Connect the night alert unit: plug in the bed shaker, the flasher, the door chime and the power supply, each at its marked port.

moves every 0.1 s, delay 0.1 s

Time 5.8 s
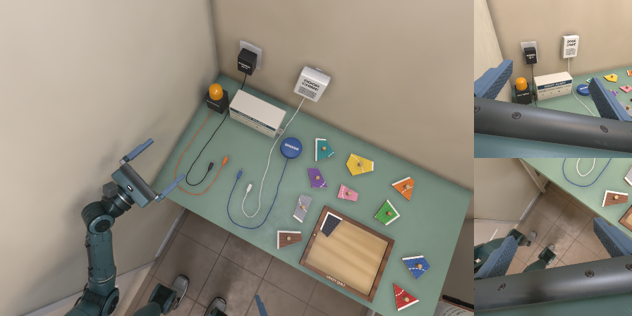C576 R496679202484590540594501535110e561663143 L451672293570507571568522430110e399714196

hold
B501499500
B503496499
B507492498
B511487497
B514483496
B517479495
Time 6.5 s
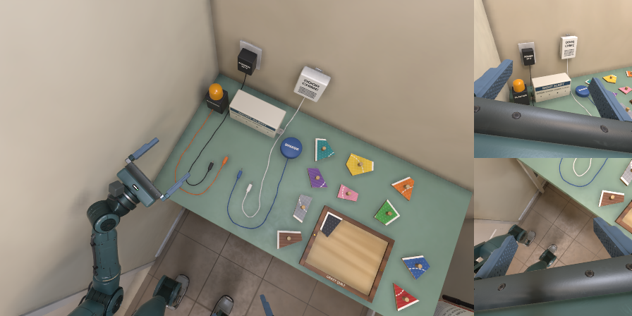C576 R500679203485590540594500535110e565663143 L456672294570507571568522430110e403714198

B520476495
B522473494
B524470493
B526467493
B528466493
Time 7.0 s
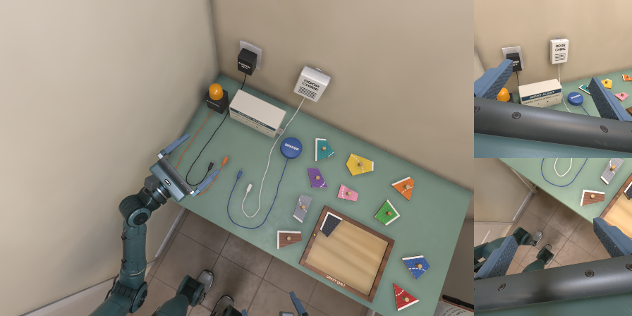C576 R519679205486590541595500533110e583663144 L477672297572507569566522428110e422714202

B530464492
B531463491
B531462491
B531462491
B530462492
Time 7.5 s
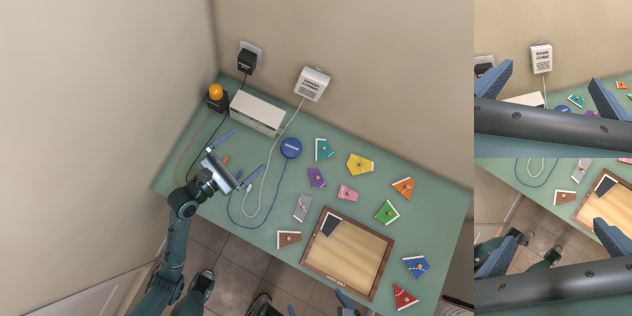C576 R547679208487590541596501530110e608663144 L507672300574507567564522426110e449714207

B530463492
B529464492
B528466492
B526469493
B524471493
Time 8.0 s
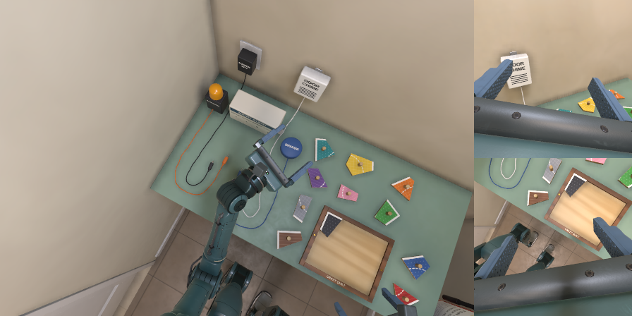C576 R574679209488590541596501527110e634663144 L538672303576507564562522425110e477714212

B522473494
B519477495
B516480496
B513484496
B510488497
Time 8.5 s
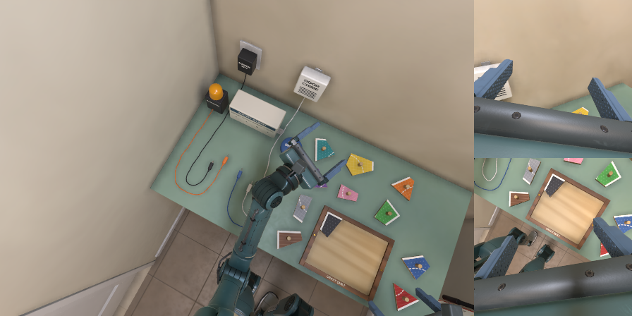C576 R593679210489590542597501525110e651663143 L559672304577507563560522423110e496714214

B506493498
B503497499
hold
hold
hold
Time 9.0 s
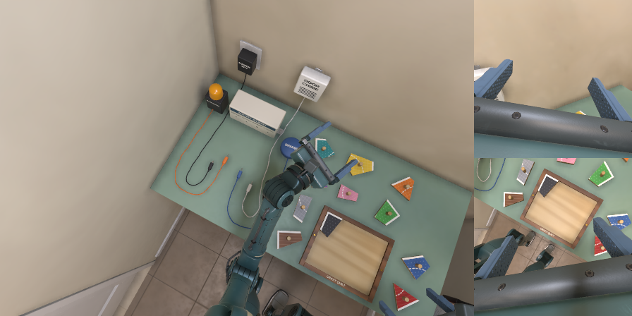C576 R598679210489590542597501524110e656663143 L565672305578507562560522423110e501714215

hold
L495503499499499500460
L489507498498497500460
L480514496496495501460
L472521494495493501460
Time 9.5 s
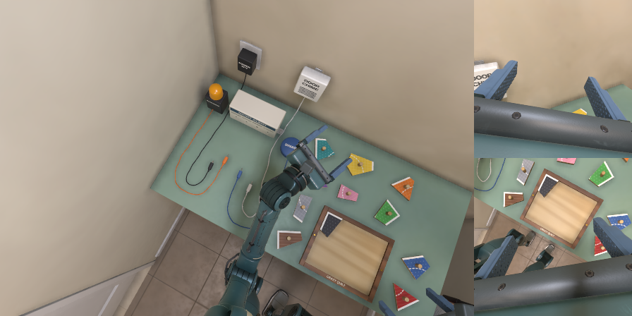C576 R598679210489590542597501524110e656663143 L561674304576509564562520424093e500715213

L463527492494491500460
L458529492493490501464
L455531492492490501500e482505468
L456531491491490501500e477503470
L456532491491489501500e477501470
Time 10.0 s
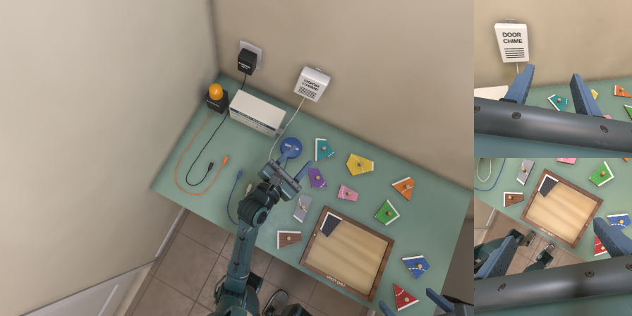C576 R598679210489590542597501524110e656663143 L540690299564519575574512434048e493719198

L455532491492489501500e478499470
L456531491492489501500e480497470
L455531491492489501500e481495472
L456531491492489501500e479494474
L457531491492489501500e482494476
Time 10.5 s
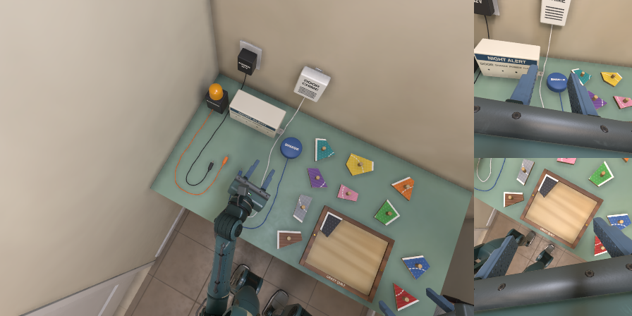C576 R598679210489590542597501524110e656662143 L515707294547532582586504449044e481717181

L460528492493490501500
L467524493494492500500e489494484
L477517495496494500500e490495489
L485511497497496501500
L493505498
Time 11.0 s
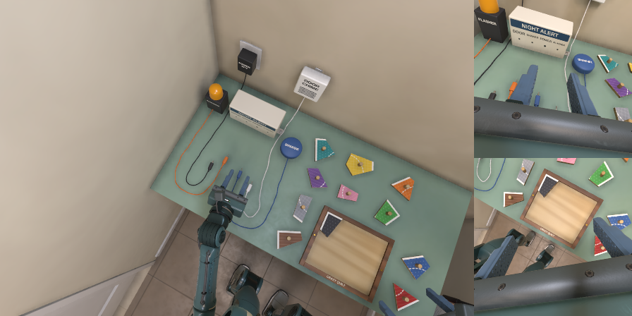C576 R598679210489590542597501524110e656663143 L497719290534541584593500463044e473714171

hold
hold
hold
L501505501499500500500
L500511502498500501500
L500521502497500501500
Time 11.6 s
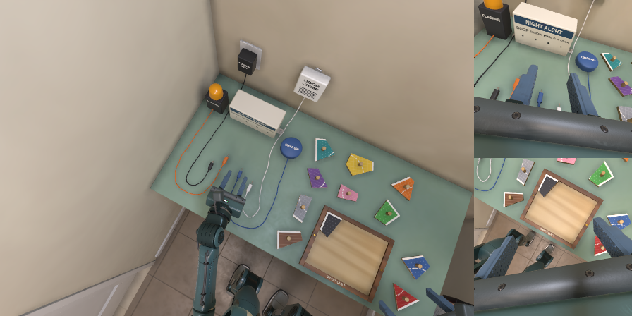C576 R598679210489590542597501524110e656663143 L496721290533543584593500464044e473714171

L499531503495501502500
L499540504493501503500e506503507
L499544504492500503500e507504509
L499541503492500503500e508504509
L499535503493500503500e508503509
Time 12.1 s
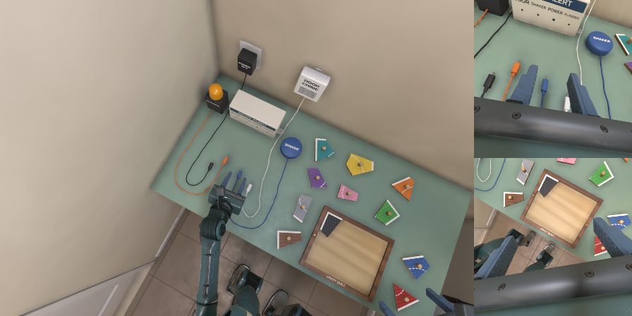C576 R598679210489590542597501524110e656663143 L496738292532553579593500463044e475715174

L499524502496500502500e506502506
L500515501497500501500
L500507500
hold
hold
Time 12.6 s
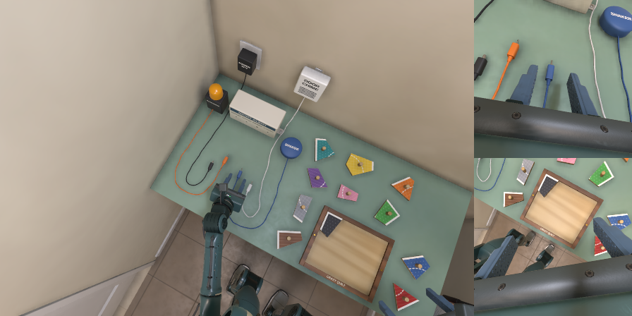C576 R598679210489590542597501524110e656663143 L496750293530560574593500463044e478716177

hold
L500503502500500500479
L501507505500499500500
L503513509500498500500
L504516512500498500500
L503515510
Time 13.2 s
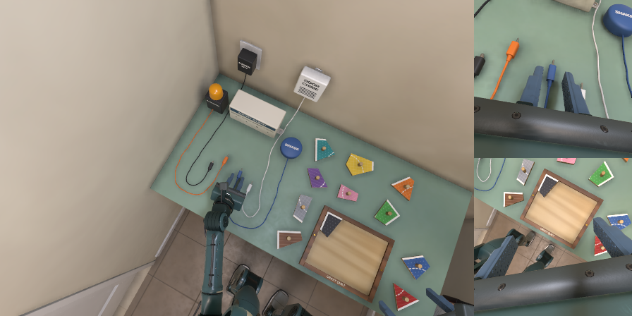C576 R598679210489590542597501524110e656663143 L496753295529560575593500464024e479717179

L502512507500499500500
L502510505
L502507504
L500504502
L500503501
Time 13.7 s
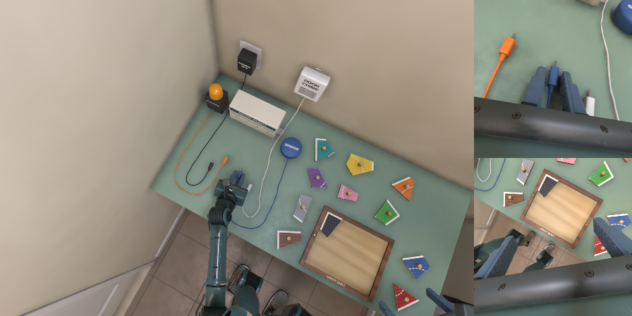C576 R598679210489590542597501524110e656663143 L498759299528560575594500465023e481718183

hold
L500503501500500500477
hold
hold
hold
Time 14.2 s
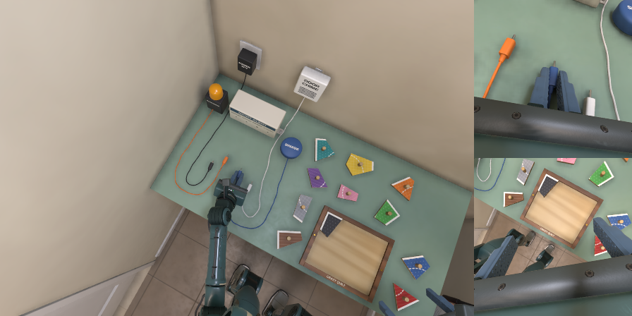C576 R598679209489590542597501524110e656663143 L498759299528559576594500465013e480718183

hold
hold
L500499503
L500493506
L500482513
L499476519e500501518
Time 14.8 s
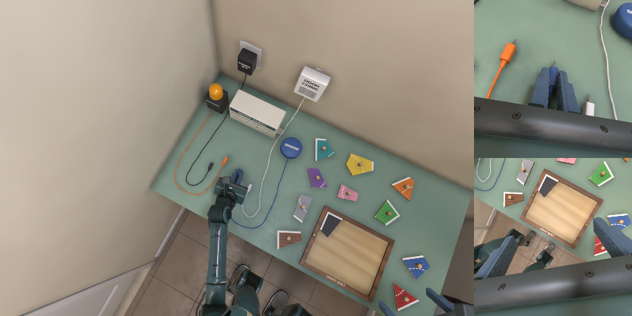C576 R598679210489590542597501524110e656663143 L498757301528560575594499465012e481718184

L499479529500501500500e495501529
L500486538500503500500
L500493544500505500500
L499497546500505500500
L499498546501505500500
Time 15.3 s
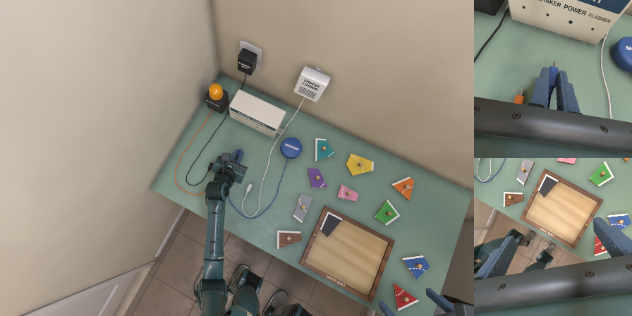C576 R598679210489590542597501524110e656663143 L497749320532559574592499460012e479718201

L500499542501504500500
L502502534500503500500
L504504526
L506505517
L505505511
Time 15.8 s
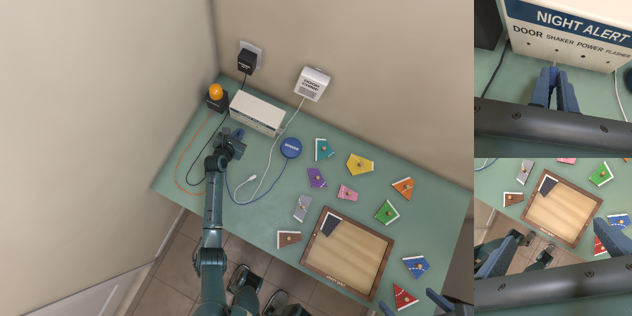C576 R598679210489590542597501524110e656663143 L498750338536559572589499455012e478712223

L503503505
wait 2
L500500500
hold
L501500501
L502500502
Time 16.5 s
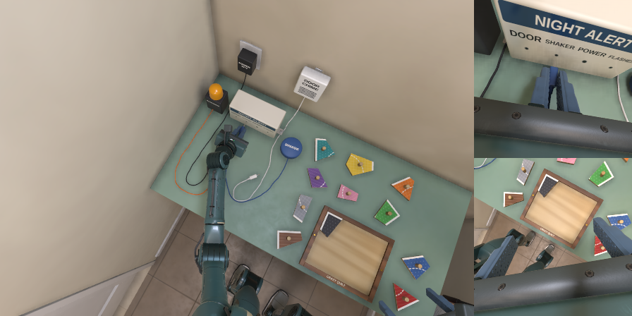C576 R598679210489590542597501524110e656663143 L500751341536559572590499455012e479711227

L503500504
L503500505
L503499506
L503500506
L503500507
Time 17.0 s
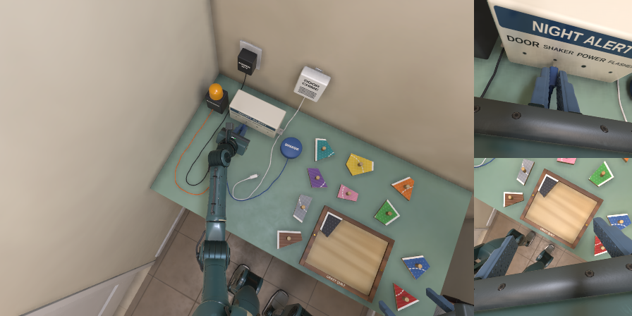C576 R598679210489590542597501524110e656663143 L501751343536559572590499455012e480710229

L504500509
L505500510
L504500510
L504500510
L503500508
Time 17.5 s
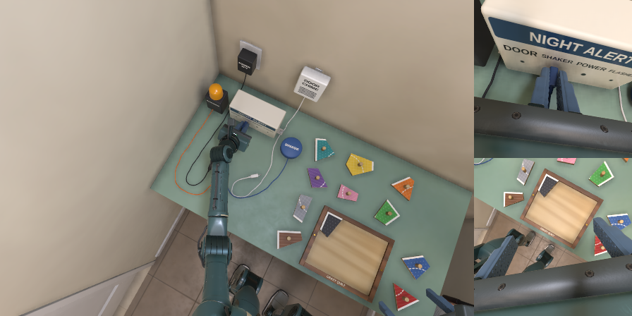C576 R598679209489590542597501524110e656663143 L502751346536559572589499455012e482708233

hold
hold
L501500504e497499501
L500500501
L499500500
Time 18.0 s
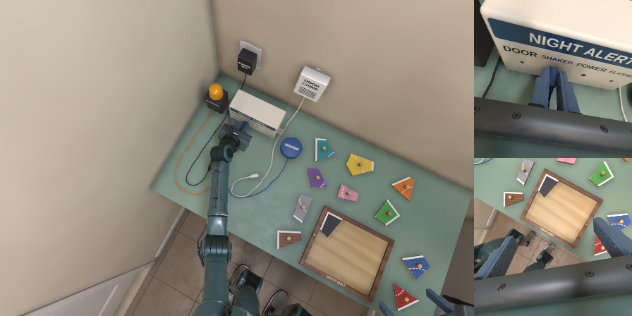C576 R598679209489590542597501524110e656663143 L503751346536560572589499455012e481708233

L500500499
L500500499
hold
hold
L499500499500500500513
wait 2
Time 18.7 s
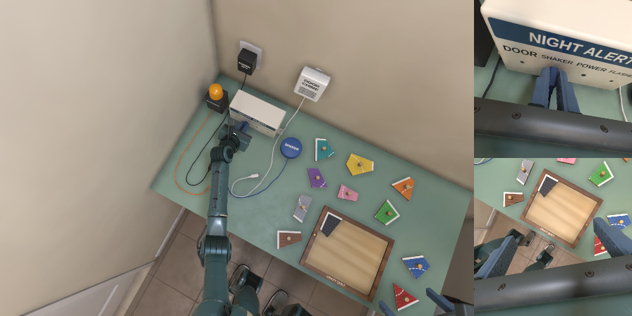C576 R598679210489590542597501524110e656663143 L503751346536559572590499456012e481708232

hold
L500498498
L498493496
L495488491
L492482485
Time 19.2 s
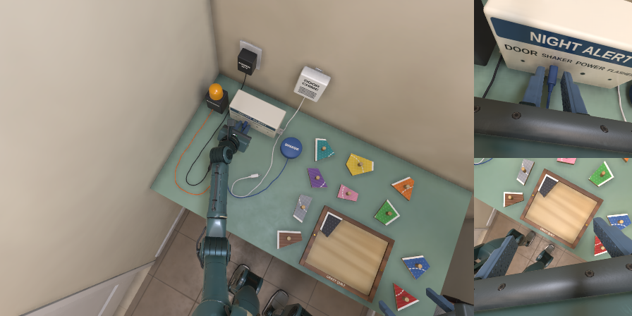C576 R598679210489590542597501524110e656663143 L502750345536559572590499456025e480709231

L489483477500501500519
L484490470
L480497463
L477500460e479508460
L477503460500501500500
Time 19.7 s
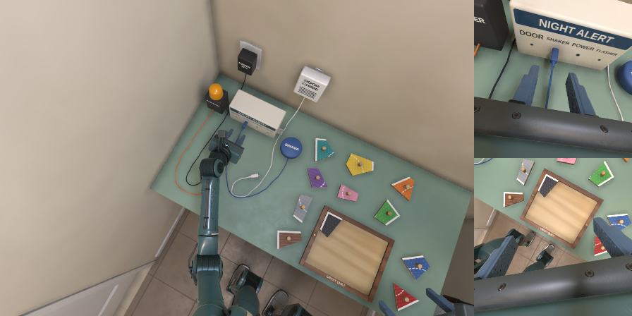C576 R598679210489590542597501524110e656663143 L494743331536559572589500455044e474714216

L478505460
L480508464500501499500
L483512470
L487513478
L491511484
